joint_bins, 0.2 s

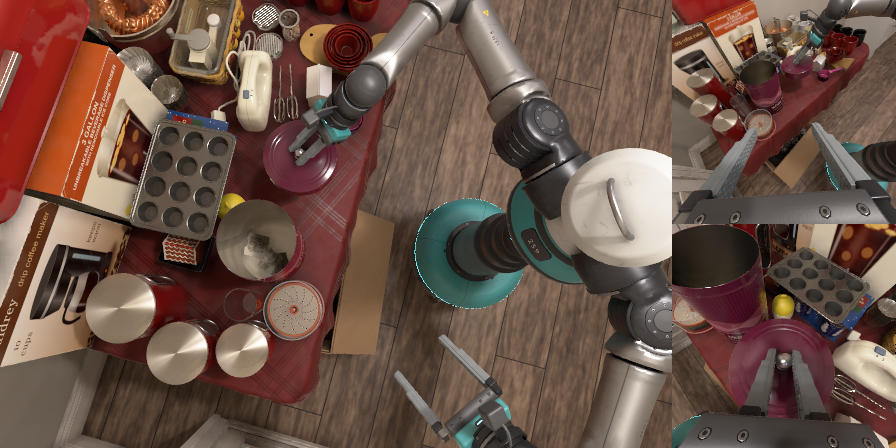R joints 107 105 -99 128 -107 64 30, 376 -396 189, 64 -3 -77, -6 -100 0, 22. L joints 78 43 -34 108 -71 90 -17, 382 52 368, 14 -74 -66, -99 -12 -7, 80. Torso joints 140. Camera 447 -111 1100, -7 -13 -99, -87 50 0

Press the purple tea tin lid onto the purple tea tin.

136 115 154 120 146 158 130 0 128 128 128 128 128 128 128 255 128
